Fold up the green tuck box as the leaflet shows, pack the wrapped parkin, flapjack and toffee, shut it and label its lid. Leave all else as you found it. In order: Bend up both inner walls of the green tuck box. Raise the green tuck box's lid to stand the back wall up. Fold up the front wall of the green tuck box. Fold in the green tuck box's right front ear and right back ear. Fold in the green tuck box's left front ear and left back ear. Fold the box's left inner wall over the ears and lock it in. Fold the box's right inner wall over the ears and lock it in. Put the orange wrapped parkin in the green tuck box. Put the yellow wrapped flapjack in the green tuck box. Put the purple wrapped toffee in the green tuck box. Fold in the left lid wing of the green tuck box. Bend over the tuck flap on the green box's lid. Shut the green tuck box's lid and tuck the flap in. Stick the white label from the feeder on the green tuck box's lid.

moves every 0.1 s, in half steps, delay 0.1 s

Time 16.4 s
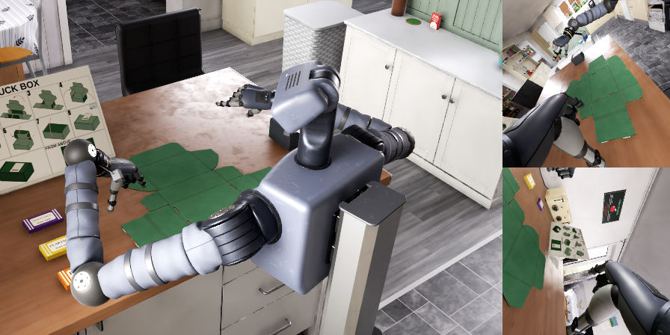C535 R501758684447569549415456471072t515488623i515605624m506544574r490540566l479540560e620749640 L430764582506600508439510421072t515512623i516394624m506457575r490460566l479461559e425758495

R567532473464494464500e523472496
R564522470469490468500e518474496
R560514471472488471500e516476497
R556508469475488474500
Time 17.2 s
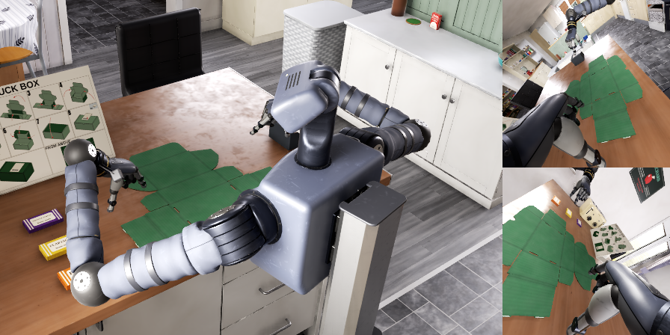C535 R528766670479597509406483470072t515488623i515605624m506544574r490540566l479540560e627742638 L430764581506600508439510421072t515512623i516394624m506457575r490460566l479461559e425758495

R534492478486490486500e508478501
R528492481489490490500e504484501
R523492485493492491500
R517494489495494492500
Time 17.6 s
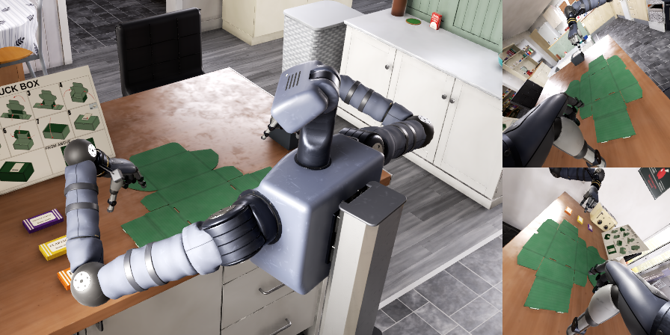C535 R535764665488599499407488465072t515488623i515605624m506544574r490540566l479540560e628739638 L430764581506600508439510421072t515512623i516394624m506457575r490460566l479461559e425758495

R512496491496496494500
hold
hold
hold
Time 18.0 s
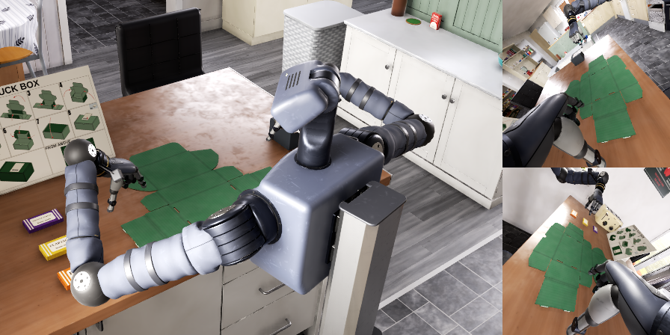C535 R538764663491600497408491463072t515488623i515605624m506544574r490540566l479540560e628738638 L430764581506600508439510421072t515512623i516394624m506457575r490460566l479461559e425758495

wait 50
R501520498t500503501i500492502 L502520501t500497501i500503501
R498540499t500511502i500483500 L503540503t500489501i500511501
R496550499t500511501i500484497e502508494 L502550505t500489501i500511501
R496548501t500512500i500488491 L501548504t500488500i500513497
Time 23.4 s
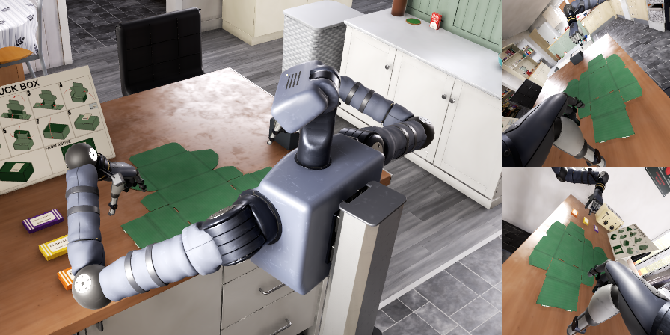C535 R537769663491600497408491463058t515494625i515592625m506544574r490540566l479540560e628740637 L430769582506600508439510421061t515505625i516402625m506457575r490460566l479461559e427760494

R496550499t500509497i501488484 L503548503t500491496i500513488
R496548499t500510491i501489486 L503550503t500489490i500514483
R498548499t500512483i500496492 L502548505t501488483i501511486
R497548501498500499500t500510485i500497498 L502548505t500491486i500503493
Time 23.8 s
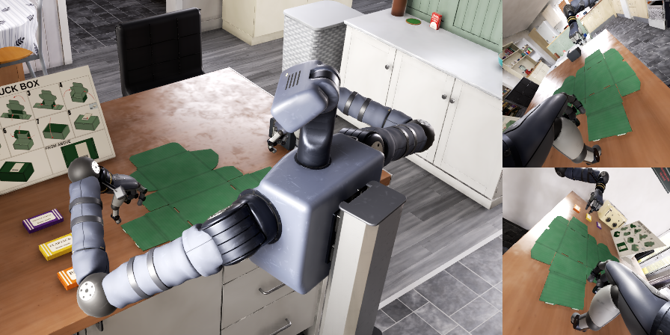C535 R536780663491600497408491463036t516509619i516576608m506544574r490540566l479540560e628743636 L430780583506600508439510421037t516491618i516421611m506457575r490460566l479461559e429765492

R496548501t500507493i500499500 L502548505t500495492i501503499
R496548499t500504503i502491498m500500499r500500499l500500499e498508499 L502548505t500496497i500502500
R496546499t500501499i500499500m500499500r499500500l500499500 L503548503t500499500
R498544499t500501498i500498499m500500499 L501544503t500493499i501508498m500500497r500499498l500499499
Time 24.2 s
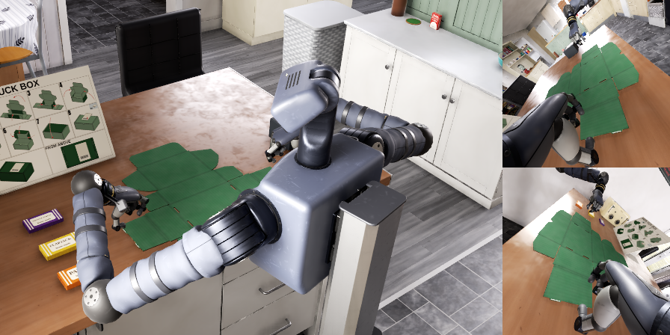C535 R536791663492600496408491463025t516518611i517572607m506544574r490540566l479540559e628745636 L431791584506600508439510421027t516483607i516425608m506457575r490460566l479461559e432769491

R496538499t501509495i501494498m500500498r500501498l501500498 L503538503t500498499i500502499m500500499r499500500l500499500
R496532499t501501498i500502500m500500501r501500500l501500500 L503532503i500499500r500500501l500500501
R498524499m500500501r500500501 L501524503m500500501r500500501
R498520499 L502520501t500501500
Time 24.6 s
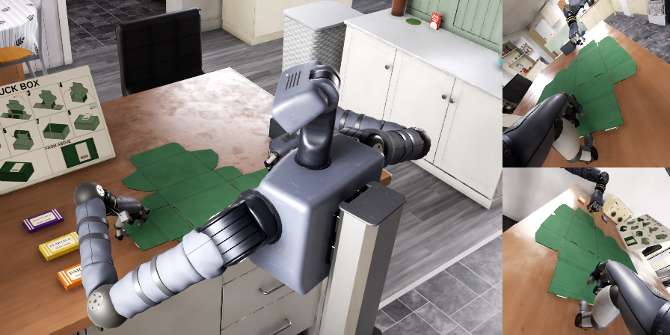C535 R535798663492600496408491463020t517522606i517571606m506543574r490540565l479539559e626749635 L431798585506600507439510421023t516480606i517427607m506457574r490460566l479461559e434771491

R499516497 L502516501
R499516497 L502516501
R499516497 L502516501
R498516499 L504516501
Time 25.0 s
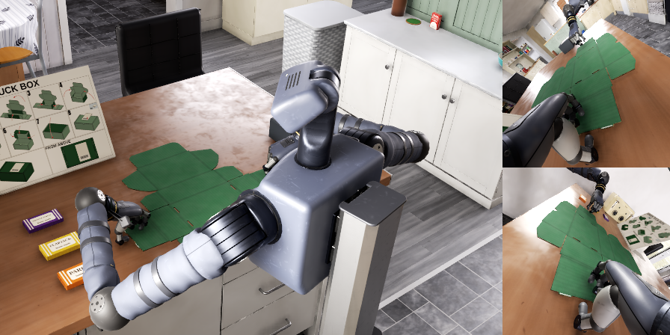C535 R535802663492600496408491463025t517519606i517574607m506543574r490540566l479539560e626750635 L432802585506600508439510421024t516481606i517426607m506457574r490460566l479461560e435772491

R498514499 L502514501
hold
Lt502500501
hold
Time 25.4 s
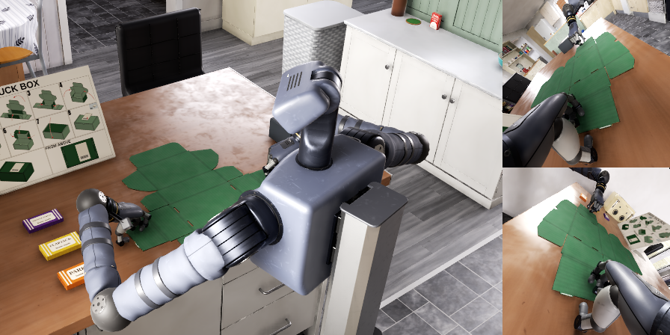C535 R535802662492600497408491463025t516519606i517574607m506543574r490540566l479539560e626750635 L432802585505600508439509421024t515480606i517426607m506457574r490460566l479461560e435772491

L501514503t502501501
R493510495 L506510506
R488506491t500500501 L511506510
R484506490 L514506514t502501501
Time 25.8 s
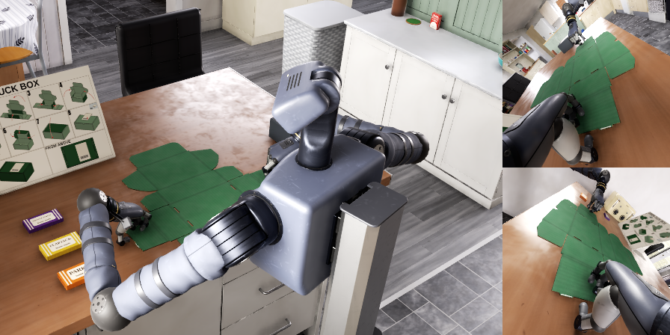C535 R534802662492600497408492463025t516519606i517574607m506543574r490540566l479539560e625751635 L433802586505600508439509421025t516481606i517426607m506457574r490460566l479461560e435772492

R484506490 L517506512
R483504488 L517506512
R481502487 L519504513
R483494488500500500500 L519494513498500499500t503497500
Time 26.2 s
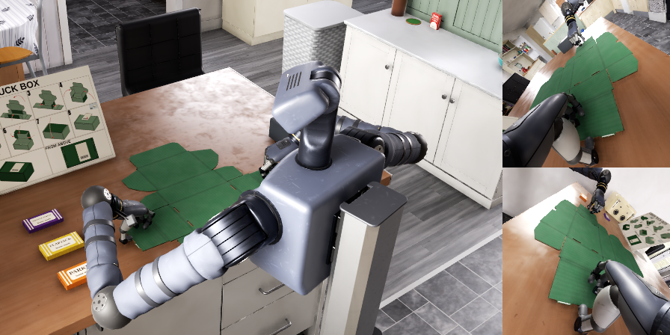C535 R532802660492600497408492462029t515515608i517574607m506543574r490540566l479539560e624751636 L435802587505600507439508421029t515485608i517426607m506457574r490460566l479461560e435773493

R487484489499500496500t502505498 L517484512496500501500
R487470489t503507497 L517470512496500501500t504493497
R484460486500500500500t503509495 L519460511t503491495
R482458481t504511494 L527458514500500500500t504489494
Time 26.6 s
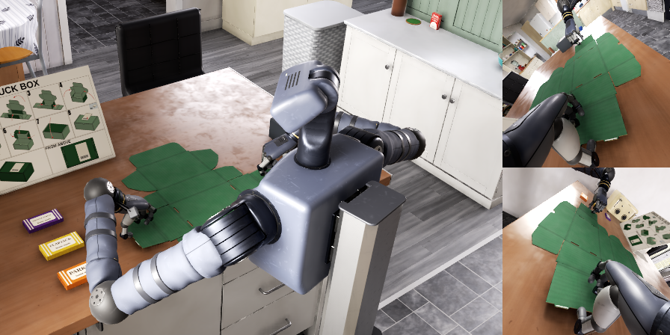C535 R530796660495600498408495462031t515513610i517574607m506543574r490540566l479539560e624748638 L435796588503600504439505421031t516487610i517426607m506457574r490460566l479461560e433770496

R478462479 L529462519t505488494
R470470476497502501500t505512493 L534470523t505488493
R472480477t505510494 L534480523t505490494
R493492491t505508495 L514492509t504493496
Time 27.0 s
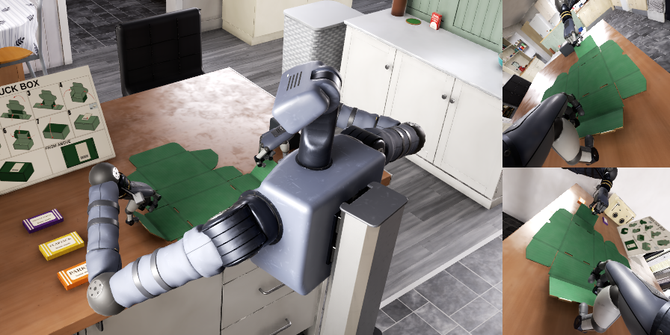C535 R527787657495600499408495462020t517523604i517574607m506543574r490540566l479539560e622746640 L440787591502600504439505421020t518476603i517426607m506457574r490460566l479461560e432768500

R519500513t504503498 L485500488
R543496533t503499500 L459498468t503501500
R556488540t498495504 L446490455t498505503
R540492525t496493504e516484491 L461492467t497506504
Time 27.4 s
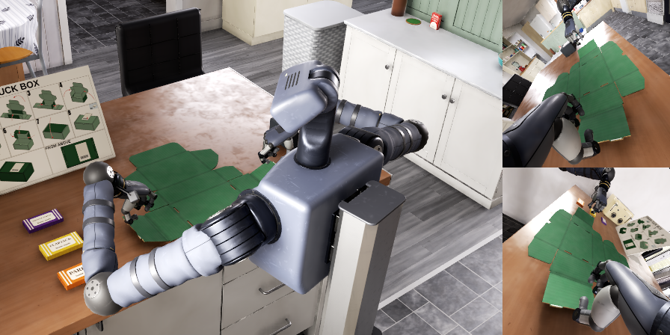C535 R534786662495600498408494462019t521525603i517574607m506543574r490540566l479539560e626743638 L433786586503600504439505421019t521475603i517426607m506457574r490460566l479461560e430766495

R516498508t496494504e505492498 Lt496505503
Rt497497502 Lt497503502
R499502502 L499500502
hold
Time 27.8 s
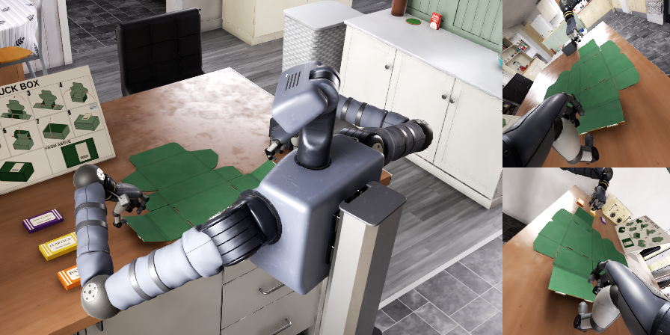C535 R536786664495600498408494462024t516519607i517574607m506543574r490540566l479539560e627742637 L431786585503600504439505421024t517481606i517426607m506457574r490460566l479461560e430766494

hold
hold
R499500497 L501500498
hold
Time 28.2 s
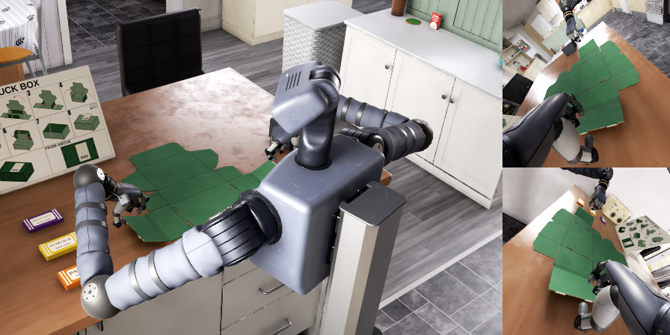C535 R536786663495600498408494462024t516519607i517574607m506543574r490540566l479539560e627742637 L431786584503600504439505421025t516481606i517426607m506457574r490460566l479461560e430766494

hold
hold
R476498513 L505498538507488498500
R453498530499502502500e460504532 L512496579514478497500
R444498541499504504500 L515496599516472497500
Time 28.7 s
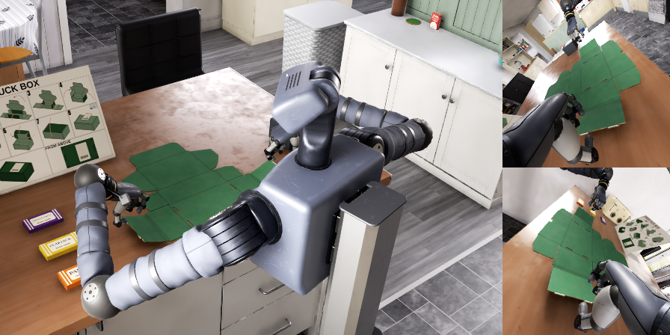C535 R533785665495600498408495462024t516519607i517574607m506543574r490540566l479539560e623741641 L432785589504600508444508418025t516481606i517426607m506457574r490460566l479461560e431767498

R441502538 L514496601516470497500
R442498536499502504500 L516494597517472495500
R441494534501502504500 L514494595517472495500
R441496534501504504500 L514492595518470498500
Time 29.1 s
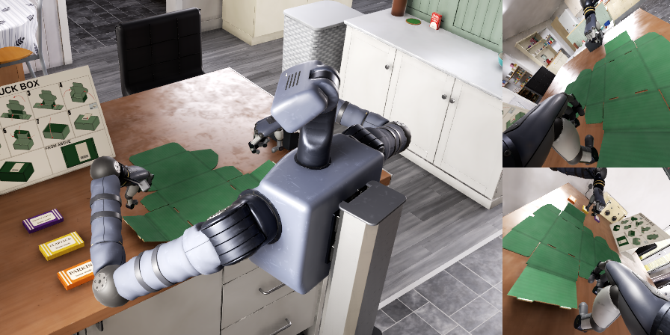C535 R520786673492600496407491464024t516519607i517574607m506543574r490540566l479539560e609752646 L435784611504598519462519409025t516481606i517426607m506457574r490460566l479461560e435771510

R443498534499504504500 L514494597518470498500
R443500534499502504500 L516498597518470498500
R440502536 L516500595518470498500
R438512535501498503500 L515506593516470497500e530502553
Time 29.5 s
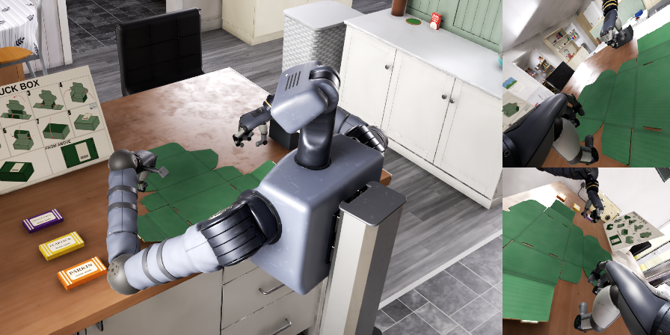C535 R507785680490599495407489466024t516519607i517574607m506543574r490540566l479539560e594757650 L438783632501595531483531406025t516481606i517426607m506457574r490460566l479461560e442773523

R435520532502494501500 L515516593517470495500e532500552
R431530530503490499500 L513524592518472498500
R429534532501488498500 L514530590518472498500
R431536532501488498500 L514532590516470497500e563506561
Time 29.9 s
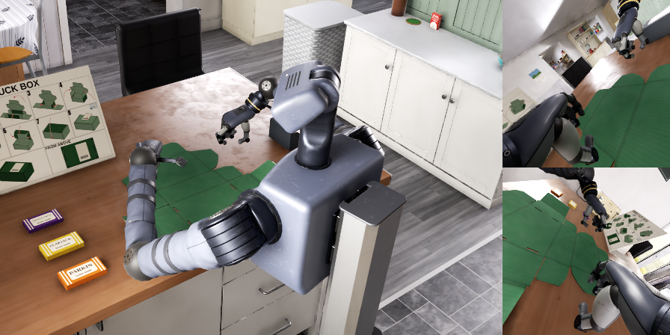C535 R493790687490599495409489461024t516519607i517574607m506543574r490540566l479539560e574757652 L440787653495591542503542409025t516481606i517426607m506457574r490460566l479461560e452774536

R434534529503488499500 L515530586516472497500e551492559
R458522517503492499500 L512520555511482500500e531490539
R483508505 Le512496513
R500500500 L500500500502498501500
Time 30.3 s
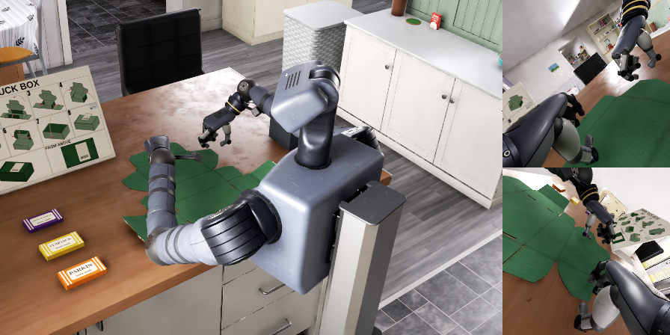C535 R481796692492600495412490454024t516519607i517574607m506543574r490540566l479539560e559754652 L443792668490587548518549415025t516481606i517426607m506457574r490460566l479461560e459773544

hold
L500502500
R500508500 L498510499
R498516499 L498518499e493500495
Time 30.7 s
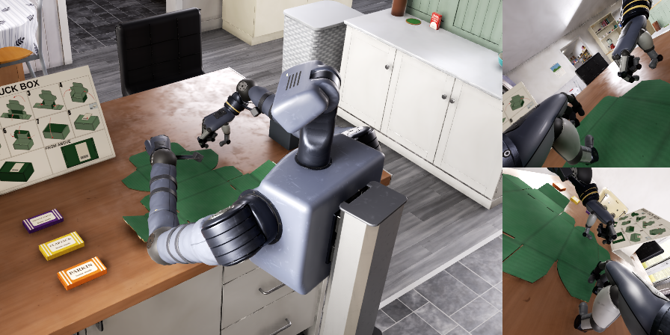C535 R482796692492600495412490454024t516519607i517574607m506543574r490540566l479539560e559754652 L443792667489587549518550415025t516481606i517426607m506457574r490460566l479461560e459773544

R497520497 L500522500e491498497
R497520497 L500520500e492496497
R497520497 L501520498e494498498
R497518497 L500518500e494496498
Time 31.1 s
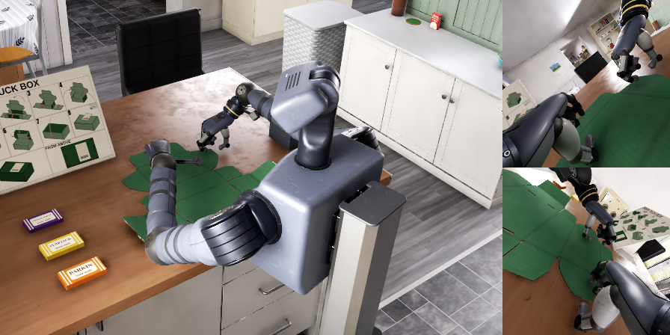C535 R481800692492600495412490454024t516519607i517574607m506543574r490540566l479539560e558756651 L443796667489587549518550415025t516481606i517426607m506457574r490460566l479461560e457772544

R491512495 L498518499e494496498
R488506493 Le494498498
R484506492 L496518501
R483506489 Lt502502500
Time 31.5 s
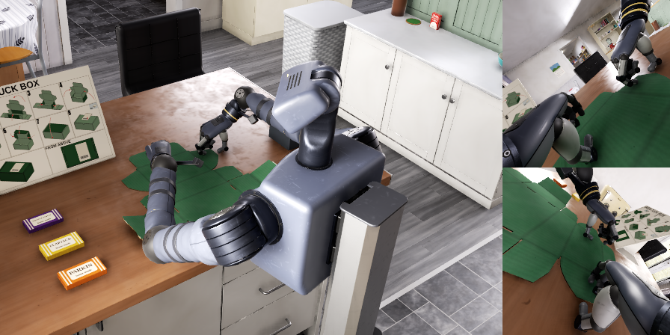C535 R480802690492600495411490454024t516519606i517574607m506543574r490540566l479539560e557756651 L443797667489587549518550415023t516480606i517426607m506457574r490460566l479461560e455771544

R483502489 L497518501
R484500490
R484492492501500498500 Lt503502501
R484484492501500496500t502502499 Lt504502501
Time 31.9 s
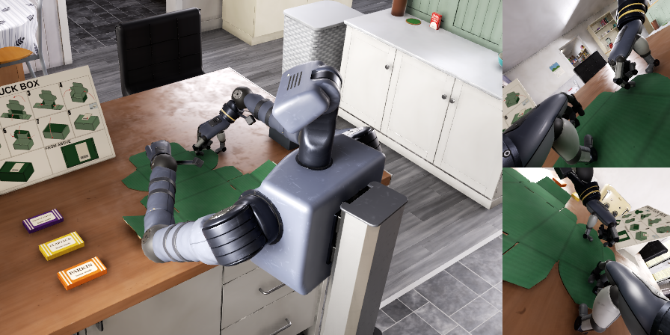C535 R478802689492600496411491455027t515517608i517574607m506543574r490540566l479539560e556756650 L443797667489587548518549415024t515480606i517426607m506457574r490460566l479461560e455770544

R483476489502500494500t502503498
R481474489503498492500t502504497 L496518499
R481474487503500492500t502505497 L498518499
R478474485502500494500t503505497 Lt505501500
